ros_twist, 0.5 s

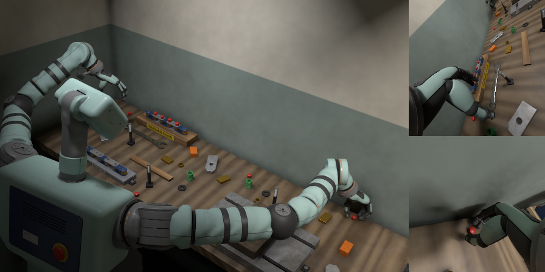R 617 -646 18, 0 0 -100, 42 -91 0, 23, tips 13 22 104, 18 57 105, 3 58 105. L 615 292 173, 0 0 -100, -57 82 0, 69, tips 12 1 104, 18 -81 105, 3 -80 105. Base. Camera -497 -643 942, 75 37 -55, 46 -89 4

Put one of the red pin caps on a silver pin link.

right_twist: {linear: {x: -0.001, y: 0.000, z: -0.008}, angular: {x: 0.00, y: 0.00, z: 0.00}}
right_gripper: {position: 0.017}
right_thumb: {thumb_x: 0.000, thumb_y: 0.007, thumb_z: 0.001}
right_index: {index_x: 0.000, index_y: -0.009, index_z: 0.000}
right_middle: {middle_x: 0.000, middle_y: -0.008, middle_z: 0.000}
left_twist: {linear: {x: -0.001, y: 0.000, z: 0.000}, angular: {x: 0.00, y: 0.00, z: 0.00}}
left_gripper: {position: 0.070}
left_thumb: {thumb_x: 0.000, thumb_y: 0.000, thumb_z: 0.000}
left_index: {index_x: 0.000, index_y: 0.000, index_z: 0.000}
left_middle: {middle_x: 0.000, middle_y: 0.000, middle_z: 0.000}
cmd_vel: {linear: {x: 0.000, y: 0.000}, angular: {z: 0.000}}
